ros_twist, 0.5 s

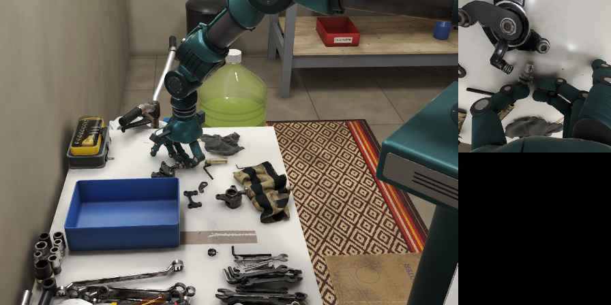R 711 115 6, 4 -1 -100, 100 -4 4, 7, tips 0 -17 128, 35 87 140, 12 13 130, -12 4 130, -35 93 137. Camera -142 942 824, 54 -64 -55, -76 -65 2

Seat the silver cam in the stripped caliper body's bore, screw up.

twist: {linear: {x: 0.031, y: -0.012, z: -0.001}, angular: {x: 0.01, y: 0.01, z: 0.72}}
gripper: {position: 0.001}
thumb: {thumb_x: 0.000, thumb_y: 0.003, thumb_z: 0.000}
index: {index_x: 0.000, index_y: 0.000, index_z: 0.000}
middle: {middle_x: 0.000, middle_y: -0.006, middle_z: 0.000}
ring: {ring_x: 0.000, ring_y: -0.003, ring_z: 0.000}
little: {little_x: 0.000, little_y: 0.000, little_z: 0.000}
